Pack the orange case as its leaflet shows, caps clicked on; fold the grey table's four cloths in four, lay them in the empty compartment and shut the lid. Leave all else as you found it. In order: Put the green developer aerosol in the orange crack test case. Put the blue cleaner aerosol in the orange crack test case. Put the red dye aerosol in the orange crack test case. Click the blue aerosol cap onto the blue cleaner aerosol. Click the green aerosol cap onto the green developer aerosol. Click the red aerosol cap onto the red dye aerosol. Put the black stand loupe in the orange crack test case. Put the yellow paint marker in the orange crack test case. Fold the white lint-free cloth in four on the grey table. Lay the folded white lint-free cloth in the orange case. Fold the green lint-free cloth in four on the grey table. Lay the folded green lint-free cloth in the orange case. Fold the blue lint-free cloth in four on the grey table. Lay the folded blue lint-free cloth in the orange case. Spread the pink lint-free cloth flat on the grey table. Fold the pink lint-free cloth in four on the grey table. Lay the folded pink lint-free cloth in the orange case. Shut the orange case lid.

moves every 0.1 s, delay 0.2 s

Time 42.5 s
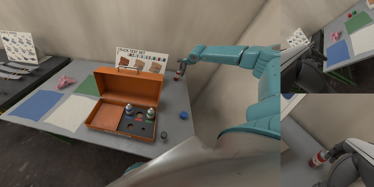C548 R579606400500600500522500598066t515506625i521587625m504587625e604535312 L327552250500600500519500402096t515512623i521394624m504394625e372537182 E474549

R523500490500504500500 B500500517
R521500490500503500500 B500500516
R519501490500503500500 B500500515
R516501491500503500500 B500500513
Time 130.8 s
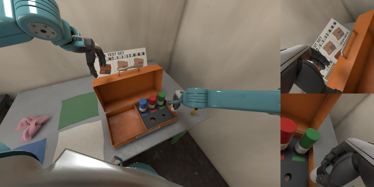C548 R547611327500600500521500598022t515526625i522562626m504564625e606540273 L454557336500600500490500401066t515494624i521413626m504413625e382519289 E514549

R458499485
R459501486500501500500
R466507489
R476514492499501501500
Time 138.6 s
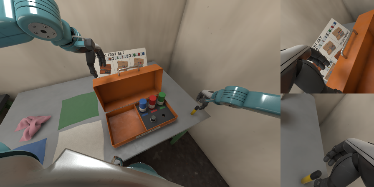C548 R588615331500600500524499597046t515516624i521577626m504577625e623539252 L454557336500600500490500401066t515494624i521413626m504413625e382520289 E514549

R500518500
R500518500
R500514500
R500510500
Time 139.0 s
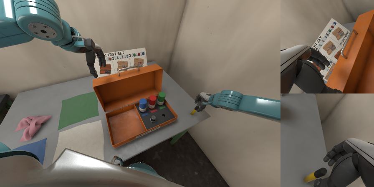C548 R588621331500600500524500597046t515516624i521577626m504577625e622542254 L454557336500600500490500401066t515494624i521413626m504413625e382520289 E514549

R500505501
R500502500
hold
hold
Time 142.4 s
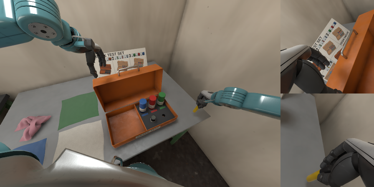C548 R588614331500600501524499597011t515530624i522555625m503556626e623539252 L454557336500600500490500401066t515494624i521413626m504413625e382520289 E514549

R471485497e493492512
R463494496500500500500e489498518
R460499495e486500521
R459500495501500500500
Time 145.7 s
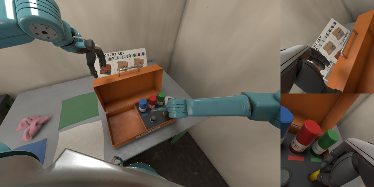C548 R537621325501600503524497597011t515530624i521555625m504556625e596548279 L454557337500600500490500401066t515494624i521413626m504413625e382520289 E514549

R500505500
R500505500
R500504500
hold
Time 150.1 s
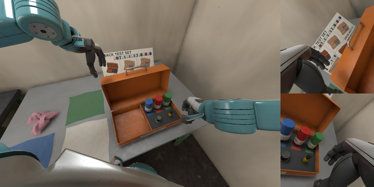C548 R550594301500600500518500598049t515514624i521579626m504579626e616530261 L454557336500600500490500401066t515494624i521413626m504412625e381519289 E514549

B481531570
B480533574
B479533575
B479532574
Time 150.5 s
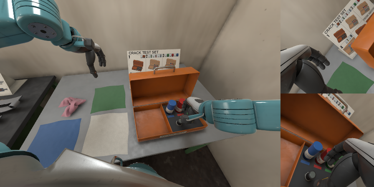C548 R551594302500600500518500598049t515514624i521579626m504579626e616530262 L454557336500600500490500401066t515494624i521413626m504413625e382520289 E514549

B480531571
B481529565
B484526558
B487522549
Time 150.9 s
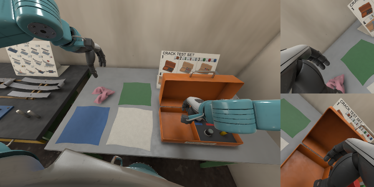C548 R551594302500600500518500598049t515514624i521579626m504579626e617530262 L454557336501600500490500401066t515494624i521413626m504413625e382520289 E514549

B490517538
B493511526
B496506514
hold
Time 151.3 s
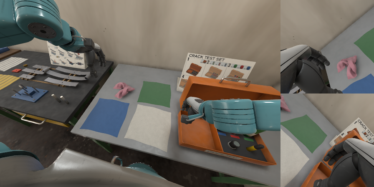C548 R551594302500600500518500598049t515514624i521579626m504579626e617530262 L454557336501600500490500401066t515494624i521413626m504413625e382520289 E514549

hold
hold
hold
hold
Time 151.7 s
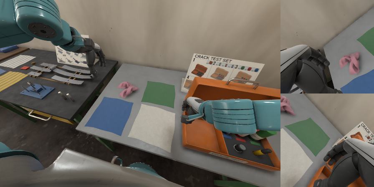C548 R551594302500600500518500598049t515514624i521579626m504579626e617530262 L454557336500600500490500401066t515494624i521413626m504413625e382520289 E514549

hold
hold
E498501
E483507
E461516
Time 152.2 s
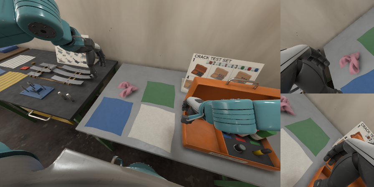C548 R551594302500600500518500598049t515514624i521579626m504579626e617530262 L454557336500600500490500401066t515494624i521413626m504413625e382519289 E514549

E444522
E447521
hold
hold
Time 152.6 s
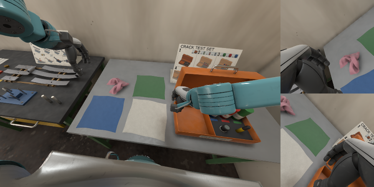C552 R538593310500600500501500600049t515514624i521579626m504579626e610529281 L437555329500600500506500400066t515494624i521413626m504413625e374518270 E505552

hold
hold
hold
hold
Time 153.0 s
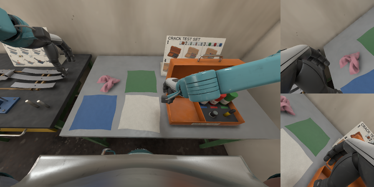C554 R531592314500600500493500600049t515514624i521579626m504579626e605528291 L429555324500600500514500401066t515494624i521413626m504413625e371518260 E500554

hold
R498505500t500499500i500501500m500501500 L505508499500501500500t500494500i500503500m500505500
R496512500 L511516499500502500500t500493500i500504500
R494519501500501500500m500501500 L517525499500503500500m500505500
R493523502 L522532498500504500500i500504500m500504500
R491526502500501500500 L526537497500505500500t500497500i500502500m500502500
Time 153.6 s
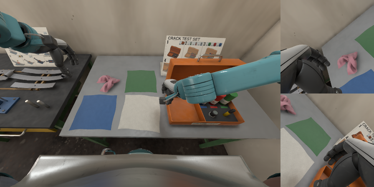C554 R530595314500600500493500600051t515514624i521580626m504580626e604530292 L432559323500600500513500401057t516489624i521416626m504417626e371518261 E500554

R490528501499502500500 L527540497500506500500t500487499i500508499m500504499
R490530501 L528541498500506500500t500498500i500502500m500501500e514506525
R490530502500501500500 L528541497499506500500t500503500
R490529502500501500500 L528540497499506499500m500499500
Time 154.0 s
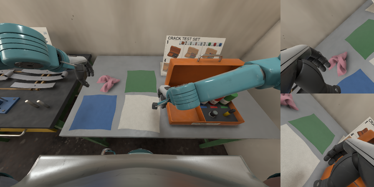C554 R526607314500600499495501600051t515514624i521580626m504580626e599537296 L443575322500600500505500400045t516481624i521422625m504421625e375521269 E500554

R490528501 L528541497500506499500i500499500
R491529501500501500500 L528542497500505500500
R493528501 L528541497500505500500
R496524501500501501500 L528541497500506500500e525521524
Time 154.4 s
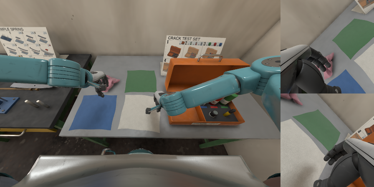C554 R522619315501600499496501600051t515514624i521580626m504580626e593545299 L455592321500600499496499400051t515486624i521420626m504420625e382526281 E500554

R498520500 L527541497500506499500e526522521
R499517500 L528541497500506499500
R500517500 L527541497500505500500
R500516500 L524539497500505500500
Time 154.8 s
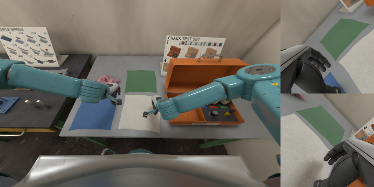C554 R520629315500600498498502600051t515514624i521580626m504580626e589552299 L467610320500600499488499401052t515487624i521420626m504420625e393535292 E500554

R500515500 L519537498500504500500e520524508
R500511500 L511533499e515520504
R500506500 L504529499e508518500
R500504500 L501524499e504516498
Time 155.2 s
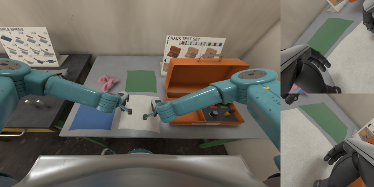C554 R520635315500600498498502600051t515514624i521580626m504580626e588556298 L476626319499600498482498402052t515487624i521420626m504420625e404547297 E500554

R500504499 L500519500e502512498
R500505499 L500513501e501508499
R500504500 L500509500e501505499
R499504500 L500506500e500504499
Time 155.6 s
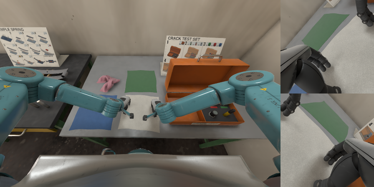C554 R520638315500600499498501600051t515514624i521580626m504580626e587558298 L477636319499600498482498402052t515487624i521420626m504420625e407554297 E500554

R500503500 L500505500e500503499
R500503500 L500505500e500502500
L500503500
Rm500501500
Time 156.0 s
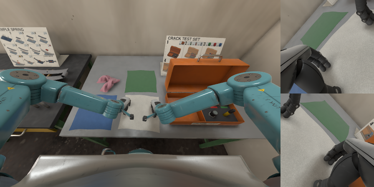C554 R520639315500600499498501600051t515514624i521580626m504580625e587559298 L477639319499600498482498402052t515487624i521420626m504420625e407556297 E500554

L499502500
Li500499500
R501502500i500501500
hold
Rt500505500i500496500m500495500 Lt500495500i500504500m500504500
Rt501508500i500495500m500498500 Lt500492500i500505500m500502500
Rt500502500i500498500 Lt500498500i500502500
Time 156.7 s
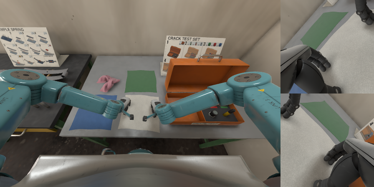C554 R520639315499600499498501600051t515514624i521580625m504580625e587559298 L477639319500600499482499402051t515487624i521420625m504420625e407556297 E500554

Rt500504500i500497500m500498500 Lt500496500i500503500m500501500
Rt501512498i499491499m500495499 Lt501485497i499511498m500506499
Rt501515497i499489498m500494499 Lt500498500i500502500m500501500
Rt502524493i499483496m500490498 Lt500492499i500507499m500504500
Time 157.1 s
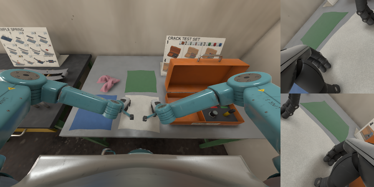C554 R520639315499600499498501600042t515520624i521576625m504577625e587559298 L477639319500600499482499402042t516481624i521424625m504423625e407556297 E500554

Rt502526491i500482495m500488498 Lt499503501i500499501m500500501
R500501500t499489503i501505502m500501501 Lt499503501i500499501m500501501
Rt498480506m500504502 Lt500491498i500506499m500503499
Lt500501500i500500501m500501500
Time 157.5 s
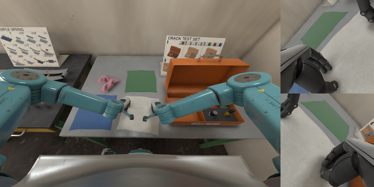C554 R520639315500600499498501600000t517546618i521557621m504565623e587559298 L477639319500600499482499402031t516474624i521430625m504427625e407556297 E500554

Ri500507502m500503502 L500502500t500495499i500503500m500502500
Rt500495500i500506501m500503501 Lt500506501i500497501m500501501
Rt500496500i500506501 Li500496501
Rt500499500m500502501
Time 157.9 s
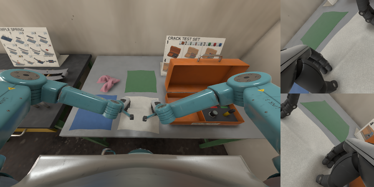C554 R520639315500600499498501600029t515525624i521568625m504570625e587559298 L477639319500600499482499402026t515472623i521433625m504429625e407556297 E500554

Ri500504501 Li500495501
Rt500505500i500496500m500496500 Lt500496500i500502500m500505500
Ri500495500m500495500 Lt500493499i500505499m500502499
Rt500505500m500495500 Lt500499500i500502500m500501500
Rt500506499i500495499m500498499 Lt500498500i500502500m500501500
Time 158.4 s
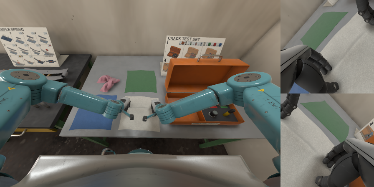C554 R520639315500600499498501600032t515524624i521570626m504571625e587559298 L477639319500600499482499402029t515476624i521431625m504431625e407556297 E500554

Rt501518495i500489497m500495498 Lt501487497i500508498m500505499
Rt503527490i499483494m500491497 Lt500500501i501500500m500500501
R500501500t502519493i499488496m500493498 Lt501490497i500507498m500503499
Rt501505499i500496499m500497500 Lt499506502i500496502m500499502
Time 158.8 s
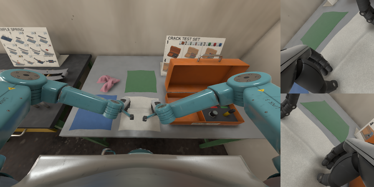C554 R520639315500600499498501600015t515533623i521562624m504565624e587559298 L477639319500600499482499402019t516469623i521436625m504434625e407556297 E500554

Rt502513495i500490497m500495499 Lt499501501i500500501m500503501
Rt502515493i500488495m500494498 Lt500495499i500502500m500502500
Rt501513495i499488496m500494499 Lt500500501i500500501m500501501
Rt501508497i499492497m500496499 Lt501494499i500503500m500502500
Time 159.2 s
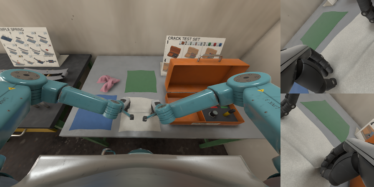C554 R520640315500600499498501600000t516543620i521556623m504559623e587559298 L477639319500600499482499402015t515468624i521438625m504437625e407556297 E500554

Rt500503500i500495499m500498500 Lt501486495i499509497m500505498
Rt500501500i500496499 Lt500503501i500498501m500500501
Rt501509497i500491497m500496499 Lt499502502i500501501m500503501
Rt502519491i499485494m501492497 Lt499504503
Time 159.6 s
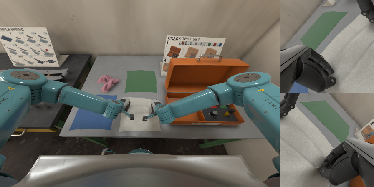C554 R520639315500600499498501600000t516543621i521556624m504558624e587559298 L477639319500600499482499402004t516460622i521443624m504440624e407556297 E500554

Rt503522490i499483493m501492497 Lt500498501i501502501m500504501
Lt500496500i500503500m500504500
Rt502523489i499483492m500491496 Lt500495500i500504500m500505500
Ri498482492m500490496 Lt500495500i500504500m500505500
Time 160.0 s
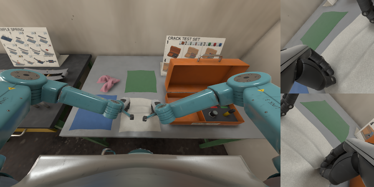C554 R520639315500600499498501600000t516542622i521555624m504558624e587559298 L477639319500600499482499402003t515462624i521445625m504444625e407556297 E500554

Lt500494500i500504500m500505500
Rt501524488 Lt500494499i500505499m500506499
Rt501525488m501489495 Lm500504499
Lt501485494i499509496m500505497
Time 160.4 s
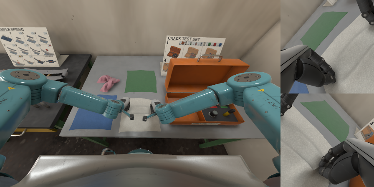C554 R520639315500600499498501600000t518542622i526554624m504558625e587559298 L477639319500600499482498402000t515460625i521448626m504448626e407556297 E500554

Lt503474489i498516493m501507496
Lt504466482i497522489m501510494
Lt505468483
hold
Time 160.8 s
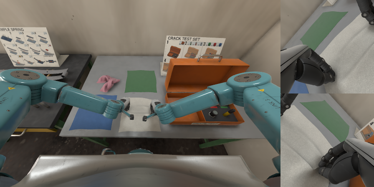C554 R520639315500600499498501600000t518542622i526554625m505558625e587559298 L477639319500600498482498402000t514456624i521450625m504452625e407556297 E500554

Lt505470484
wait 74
Rt501524488 Lt505472485i497519490m500508495
Rt499511495i494494496m500498498 Lt503487494i498505497m500497499
Rt497486502i496511501m499514501 Lt502517501i501483501m500477503
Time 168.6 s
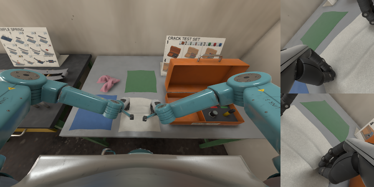C554 R520639315500600499498501600000t518542622i526554625m505558625e587559298 L477639319500600499482499402000t514454624i522450625m504452624e407556297 E500554

Rt497471502i497525501m499518500 Lt502533501i501468501m501469502
Rt498466502i499528501m499524501 Li501469500m501476501
Rt499479501i498527500m500520500 Lt500522500i499473498m501480499
Rt500492500i498519499 Li498483497m501486498
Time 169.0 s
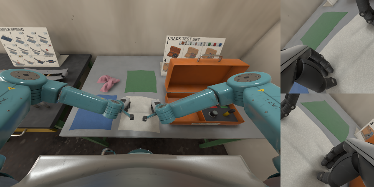C554 R520639315500600499498501600030t515525624i522568625m504572625e587559298 L477639319500600499482499402028t515474625i522432626m503430626e407556297 E500554

Ri498511498 Li498489498m501488499
Ri500501500 Li499499500
Ri501493501 Li501506502m500496501
Rt500508500i501494502m500500501 Lt501501500i501508502m500499501
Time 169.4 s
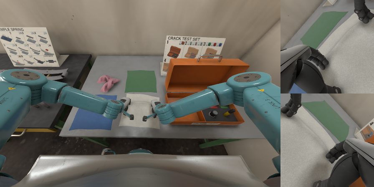C554 R520639315500600499498501600063t515511624i520591624m504586624e587559298 L477639319499600499482499402061t515488624i520409623m505413624e407556297 E500554

Rt501516499i500491501m500496501 L500501500t501493499m499500501
Rt501524496i500487499m500493500 Lt501484498i500510500m499505500
Rt502522495i500485498m500491499 Lt501476496i500515499m500508500
Rt499486501i501501500m500499500 Lt499507501i500501500m500505501
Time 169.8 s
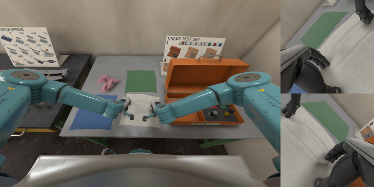C554 R520639315500600499498501600047t516521624i521584626m504584625e587559298 L477639319500600499482499402056t516485624i521415625m504412624e407556297 E500554

Ri501508501m500503501
Ri501511501 Li500492501
Ri500508500m500504501 Lt500507500i500495501
Ri500505500 Lm500500501
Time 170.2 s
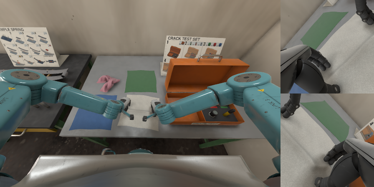C554 R520639315500600499498501600049t515516624i521580625m504581625e587559298 L477639319500600499482499402051t515485625i521420625m504418625e407556297 E500554

Rm500503501 Li500497500
hold
Ri499500500
Ri500499500 Li500500499
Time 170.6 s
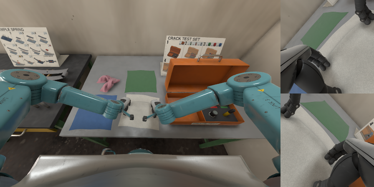C554 R520639315500600499498501600057t515512624i521586625m504582625e587559298 L477639319500600499482499402057t515489624i521416626m504418625e407556297 E500554

Ri500498500 Li500502500
Ri500497500
Li500502500
Rm500503502 Lm499499500
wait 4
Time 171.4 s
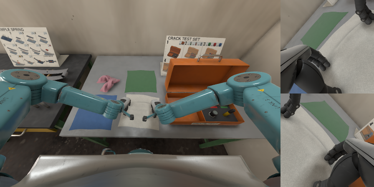C554 R520639315500600499498501600056t515511624i521583625m504582626e587559298 L477639319500600499482499402056t515489624i521418625m504418625e407556297 E500554

Rm500503501 Lm500499501
R500502500
R500501500 L499500500
R500499501t500498500i500502500m500505500 L499498500t500502500i500498500m500497501
R500496501m500505500 L500496501
R500495503500500500500m500504500 L501495503501500499500m501498500
R499497505502500500500m500499499 L501497505502500499500m500500499
R499500506503500500500 L501500506503500499500
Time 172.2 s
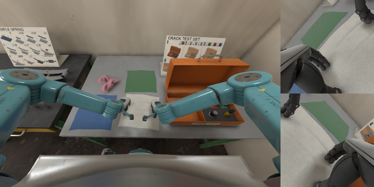C554 R520638315500600499498501600060t515510624i521584625m504586626e587558298 L477638319499600499482498402059t515490624i521417625m504415626e407556297 E500554

R499503505m500497499 L501502506
R500504504502500500500 L501504504501500500500
R500504502m500499500 L500504502
R500504500 L500504501
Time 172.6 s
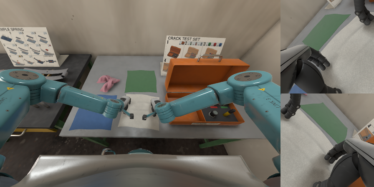C554 R520638318500600502498498600060t515510624i521584625m504585625e587558298 L477638321501600502482502402060t515490624i521416625m504415625e407556297 E500554

R499504500 L500503500
Rt501500500 L500503500
hold
hold
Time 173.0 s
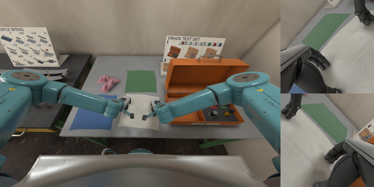C554 R520639318500600503498497600060t514509624i521584625m504584625e586559298 L477639322500600502482502402060t515491624i521416625m504415625e407557297 E500554

R501503499t502502500i500498500m500499500 L500503499501500500500t501498500i500502500m500502500
Rt502506500i500496500m500498500 Lt501495500i500503500m500501500
Rt502518498i500488499m500494499 Lt501485499i500509500m500505500
Rt503531494i500481497m500489498 Lt502479498i500512499m500506499
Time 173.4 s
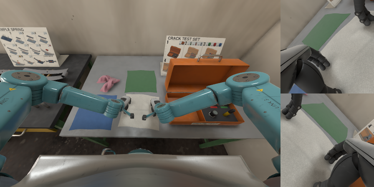C554 R520639318500600502498498600058t514510624i521583625m504584625e586559298 L477639322500600502482502402059t514491624i521417625m504416625e407557297 E500554

Rt503533492i499479496m500487498 L499503500501500500500t502471494i500518497m501510498
R500502501501500500500t502522494i499485497m500488499 Lt503471492i500520496m501513498
Rt499482505i500509503m500501502 Lt502480494m500512498
R500500500501500500500t498478507i501512503m500502502 L500500500501500500500t500494499m500509500
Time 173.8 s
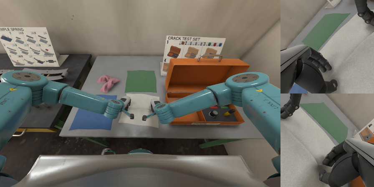C554 R520640318500600503498497600010t517541618i520562622m504572623e586559298 L477639322500600503482503402022t516466621i521433623m504425624e407557296 E500554

Rt498480505m500504502 Lt499504503i500501501
Rt499492502i501501501m500498501 Lt499506503i500500501m500502501
Rt499494501i500498500 Lt499508504i500497502m500499501
Rt500499501i500499500 Lt499511504i500494502
